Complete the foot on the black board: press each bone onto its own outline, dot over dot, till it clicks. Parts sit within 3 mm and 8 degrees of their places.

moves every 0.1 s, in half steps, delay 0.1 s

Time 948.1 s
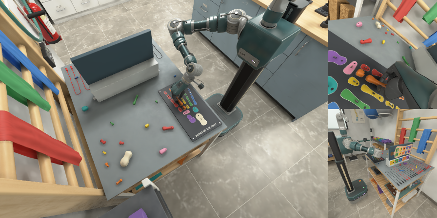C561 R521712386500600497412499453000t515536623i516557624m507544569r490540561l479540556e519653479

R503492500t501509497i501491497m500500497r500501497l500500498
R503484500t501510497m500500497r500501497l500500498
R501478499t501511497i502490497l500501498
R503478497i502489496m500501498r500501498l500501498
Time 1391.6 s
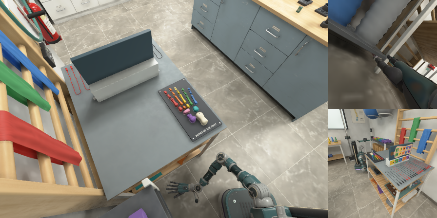C561 R522902260448586498414448498048t569588587i534646594m505657598r477648593l451623582e619836316

R514500517500504500500 B504500509
R510500513 B503500506
R506498509 B502500504
hold
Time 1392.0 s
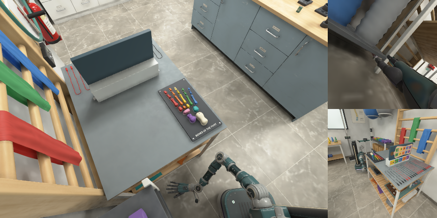C561 R522902260448586498414448498048t569588587i534646594m505657598r477648593l451623582e617835317

hold
hold
Re510510496
Re527526490
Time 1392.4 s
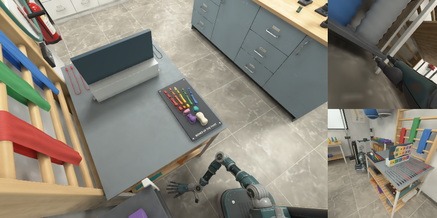C561 R522901260448586498414448497048t569588587i534646594m505657598r477648593l451623582e617834317

Re538536485
Re543538480
Re541538476
Re543540472
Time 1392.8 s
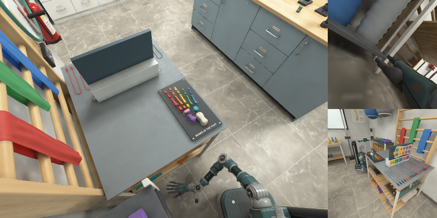C561 R522901260449586498414449497048t569588587i534646594m505657598r477648593l451623582e624841314

Re543540469
Re540540466
Re538538462
Re536536459
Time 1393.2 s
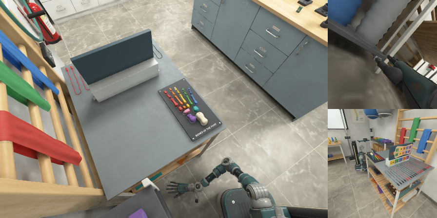C561 R522901260449586498414449497048t569588587i534646594m505657598r477648593l451623582e635851306

R501500501
hold
R500498500e504504496
hold
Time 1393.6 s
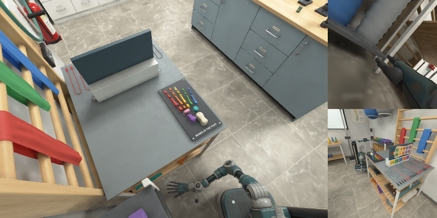C561 R522902260448586498414448497048t569588587i534646594m505657598r477648593l451623582e637854303

hold
R500498500
R503498503 B501500502
R507498507500502500500 B502500504
R511498511 B503499507
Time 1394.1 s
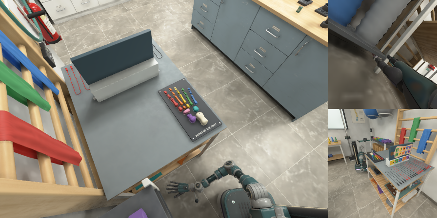C561 R522901260448586498414448497048t569588587i534646594m505657598r477648593l451623582e638854302

R514500517500504500500 B503498510
R518500521500506500500 B504498512
R521498524500506500500 B506498514
R525500528500506500500 B507498517
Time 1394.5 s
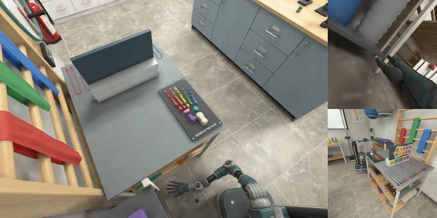C561 R522901260449586498414448498048t569588587i534646594m505657598r477648593l451623582e637853303

R525498531501508501500 B507498519
R529498533501508501500 B507497520
R532500536500508500500 B508497521
R532500538500508500500 B509497522
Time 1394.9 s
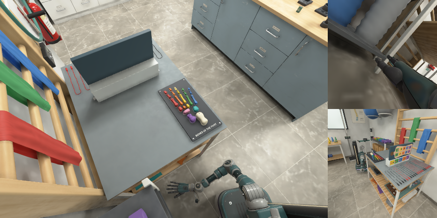C561 R522901260448585498415448497048t569588587i534646594m505657598r477648593l451623582e637853304

R532500538500510500500e535488513 B509497523
R532498538500510500500e537488512 B509497523
R532498538500510500500e540488509 B508497523
R534500537500508500500 B508497523
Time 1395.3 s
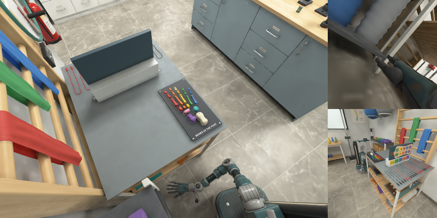C561 R522901260448586498414448497048t569588587i534646594m505657598r477648593l451623582e635850306

R532500536503508500500 B508497522
R529500533501508499500 B508498521
R527498533500508500500 B507498519
R524500530500508500500 B507498517
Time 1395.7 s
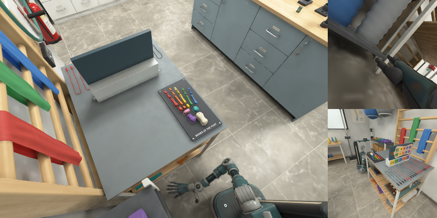C561 R522901259449586498414449497048t569588587i534646594m505657598r477648593l451623582e633848306

R521500524500506500500 B506498515
R518500521501504501500 B505498513
R515500518501504501500 B503498510
R511500511 B503499507
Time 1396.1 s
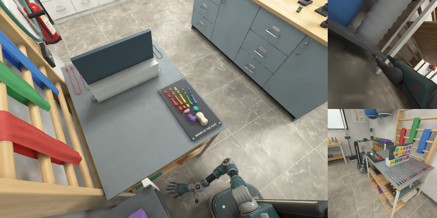C561 R522901259448586498415448497048t569588587i534646594m505657598r477648593l451623582e633846306

R507498507500502500500 B502500505
hold
hold
R500500500
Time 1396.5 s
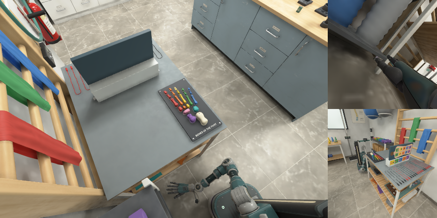C561 R522901259448586498415448497048t569588587i534646594m505657598r477648593l451623582e633846305

hold
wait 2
R503500503 B501500502
R508500509500502500500 B502499505
R514500514500504500500 B503498509
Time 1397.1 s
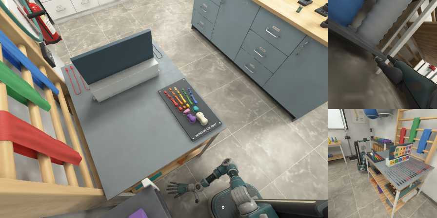C561 R522901259448585498415448497048t569588587i534646594m505657598r477648593l451623582e633846305

R520498520500506500500 B505497512
R521498524500506500500 B506496515
R527500527500506500500 B507496518
R530500530500508500500 B507496520
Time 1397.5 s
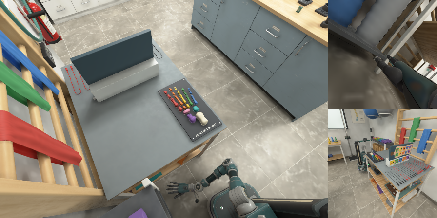C561 R522901259448586497415448497048t569588587i534646594m505657598r477648593l451623582e633845305

R532500533501508501500e538488499 B508496521
R532500533501508501500e538486499 B508495522
R531500534501510499500e540488495 B508495522
R529500533501510499500e540490492 B508496521
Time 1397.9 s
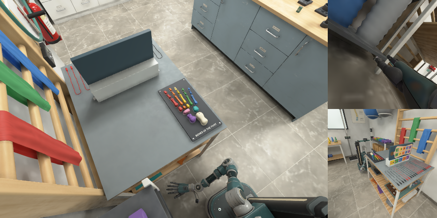C561 R522901259448585497415448496048t569588587i534646594m505657598r477648593l451623582e632842304

R528500528500508500500e537490495 B507496519
R527500524500506500500 B506497517
R521500521500504500500 B505497514
R514500517500504500500 B504498511
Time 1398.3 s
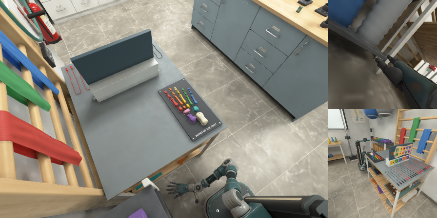C561 R522901259448586498415448496048t569588587i534646594m505657598r477648593l451623582e631840303

R510502513 B503498508
R506500506500502500500
hold
hold
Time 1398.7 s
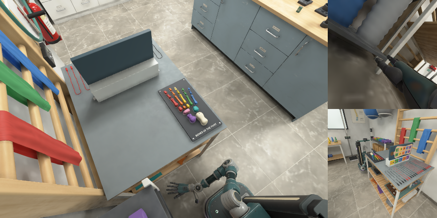C561 R522901259448586497414448497048t569588587i534646594m505657598r477648593l451623582e631839302

R500500500
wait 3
R500498500
Re497504508
Re496508513
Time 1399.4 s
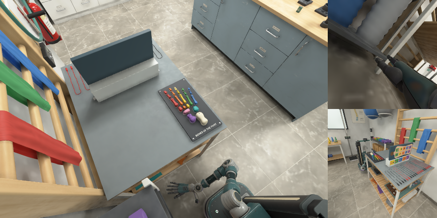C561 R522901259448586497414448497048t569588587i534646594m505657598r477648593l451623582e631839302

R500500500e496510513
Re497506508
hold
hold
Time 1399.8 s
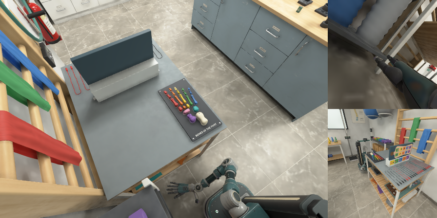C561 R522901259448586497414448497048t569588587i534646594m505657598r477648593l451623582e631840304

hold
hold
Re493496507
Re476486521
Re463478534
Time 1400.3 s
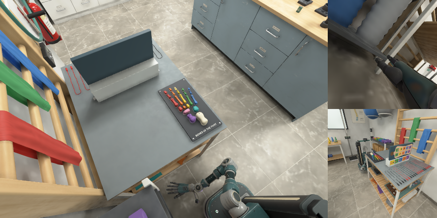C561 R522901259448586497415448497048t569588587i534646594m505657598r477648593l451623582e630840305

Re452474536
Re450472535
R499500499e463480522
Re483494508
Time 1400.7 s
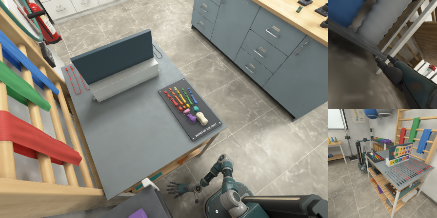C561 R522901259448586497415448497048t569588587i534646594m505657598r477648593l451623582e621835312

hold
hold
hold
R499502501
R489520517
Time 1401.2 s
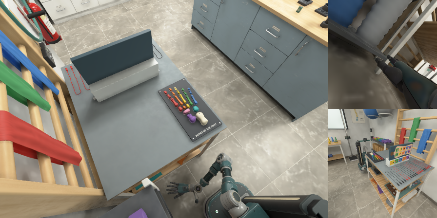C561 R522901259448586497414448497048t569588587i534646594m505657598r477648593l451623582e619834313

R476538532
R470546538500502500500e485520490
R470548538e483520489
R471548539e485522487
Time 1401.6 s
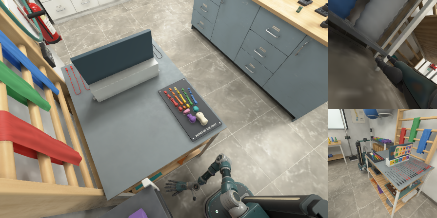C561 R517910265448586498414448497048t569588587i534646594m505657598r477648593l451624582e616838311

R471546539e483524486
R471546539503502500500e482526484
R471544537e479524484
R483528523
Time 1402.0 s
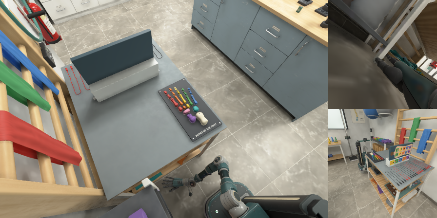C561 R511919273448586498414448497048t569588587i534646594m505657598r477648593l451623582e614841309

hold
hold
hold
R487502504
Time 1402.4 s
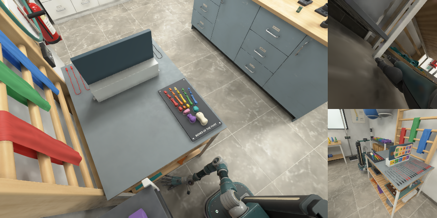C561 R509922276448586499414448497048t569588587i534646594m505657598r477648593l451623582e612843308

R474506511
R469506511
R470506513
R470506513
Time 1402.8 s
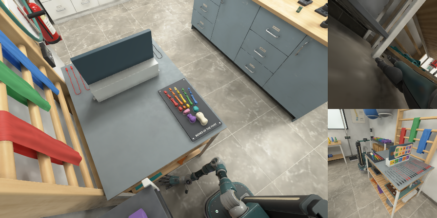C561 R503924277448586499414448497048t569588587i534646594m505657598r477648593l451623582e609844307

R472508511
R472506511
R473506513
R483504508
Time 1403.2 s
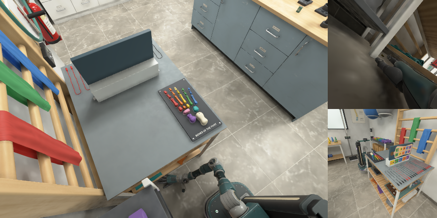C561 R496926281448586499414448497048t569588587i534646594m505657598r477648593l451623582e603846305

hold
hold
hold
R487500501
R476500504
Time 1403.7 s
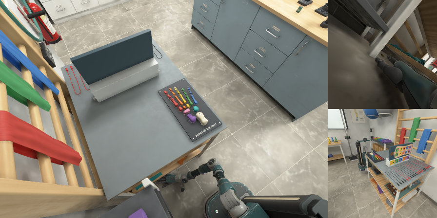C561 R496926281448586499414448497048t569588587i534646594m505657598r477648593l451623582e602847305

R472498505
R473500504
R473500504
R472500505
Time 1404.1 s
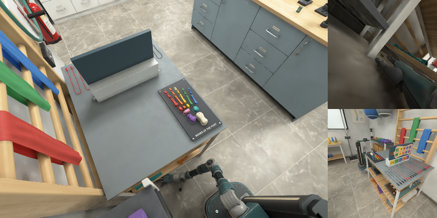C561 R490926282448586499414448497048t569588587i534646594m505657598r477648593l451623582e598848304

R472500505
R472500505
R472500505
R472500505
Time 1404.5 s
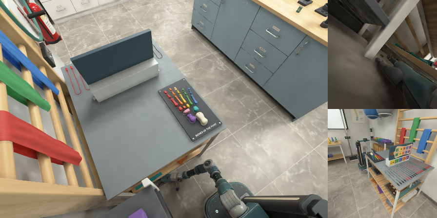C561 R484927283448586499414448497048t569588587i534646594m505657598r477648593l451623582e593849303

R472500505
R473500504
R473500504
R475500505
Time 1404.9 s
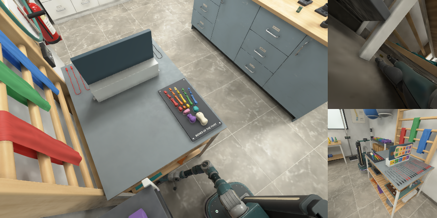C561 R478927284448586499414448497048t569588587i534646594m505657598r477648593l451623582e587849301

R484498504
hold
hold
R490498493
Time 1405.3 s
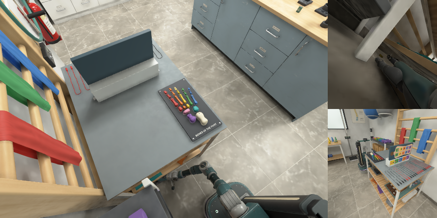C561 R474927285448586499414448497048t569588587i534646594m505657598r477648593l451623582e584849300

R480498489
R476498487
R476500487
R476498487
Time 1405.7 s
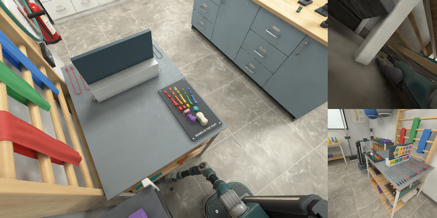C561 R471927283448586499414448497048t569588587i534646594m505657598r477648593l451623582e581850298

R476496487
R477498486
R479498487
R479498487
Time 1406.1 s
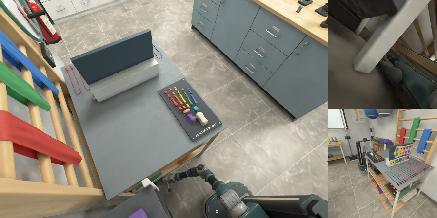C561 R466927280448586499414448497048t569588587i534646594m505657598r477648593l451623582e577852294

R479498487
R487498493
hold
hold
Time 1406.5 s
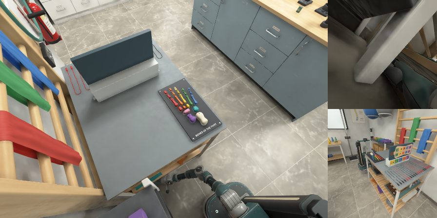C561 R462927278448586499414448497048t569588587i534646594m505657598r477648593l451623582e574853291

hold
R493496496
R489498491
R487498490
R487498493
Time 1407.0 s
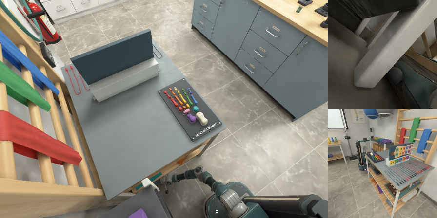C561 R460928277448586499414448497048t569588587i534646594m505657598r477648593l451623582e573853290

R486496491
R486496491
R487498490
R487498493
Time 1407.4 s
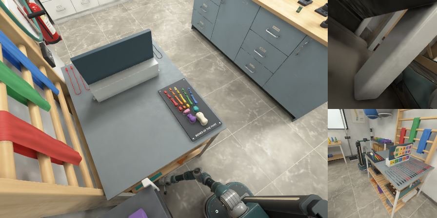C561 R456927275448586499414448497048t569588587i534646594m505657598r477648593l451623582e569853287

R493498496
hold
hold
R496498496
R490498493
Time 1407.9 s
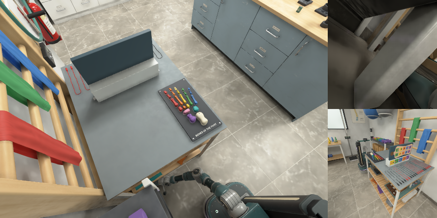C561 R455928274448586499414448497048t569588587i534646594m505657598r477648593l451623582e568853287

R487496490
R486496491
R487498493
R487496493
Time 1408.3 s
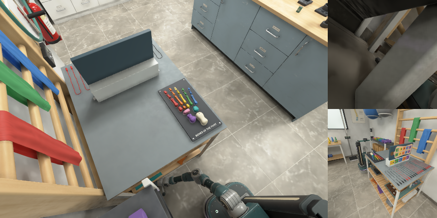C561 R453928272448586499414448497048t569588587i534646594m505657598r477648593l451623582e565853284

hold
hold
hold
Ri499496505m500494508r501495507l501495507
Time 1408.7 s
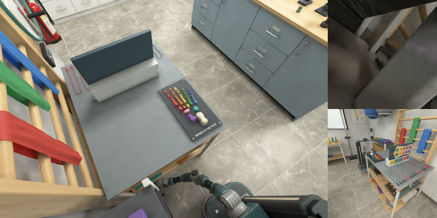C561 R451928272448586499414448497048t569588587i534646594m505657598r477648593l451623582e564853283

Ri499490511m500488514r501489512l503490511
Ri499490510m500488513r501489512l503490510
Ri499493506m500490509r501489510l502491508
Ri499495503m500489508r502486510l501495504
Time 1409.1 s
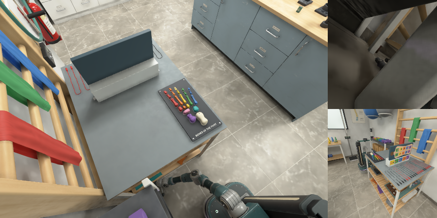C561 R451928272448586499414448497035t569588587i532632609m505644612r478636607l454613594e564853283

Ri499495503m500496502r501496503l502493505
Ri499494503m500493504r501493504
Ri501509491m500499501r500498501l500499501
Ri502511491m500498502l500500501
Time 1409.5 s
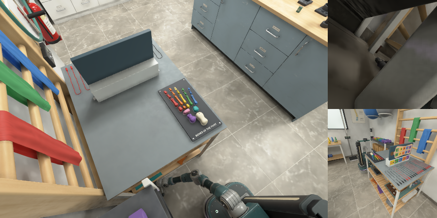C561 R451927272448586499414448497027t569588587i531624615m505636617r480627612l455606598e564853283

Rt499500500i502509492m500497502r500498502l500499501
Ri501504496m500497502r500497502
Rt499501500
Rt497502499m500499501l500499500
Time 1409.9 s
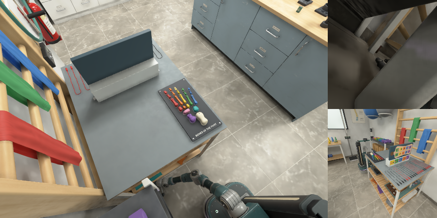C561 R451928272448586499414448497029t568588587i533632609m505634619r480625614l455605599e564853283

Rt498502499
Rt500500499r501499501
Rt499501499l500499500
Rl500499501
Rt498501500l501499501
Rr500499501l501498501
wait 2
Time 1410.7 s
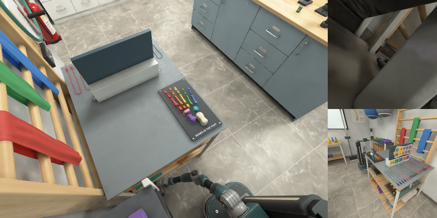C561 R451927272448586499415448497027t565591586i533632609m505634619r480624615l457602601e564853283

Rl500499501
Rl500498501
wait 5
Rl501499501
hold
hold
Rl500499500
hold
hold
Rm501499500l500499501
hold
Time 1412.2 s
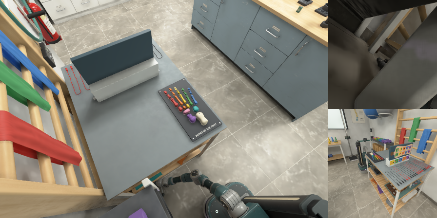C561 R451927272448585499415448497027t565591586i533632609m505634619r480624615l457600601e564853283

hold
hold
Rm499498501r500498500
hold
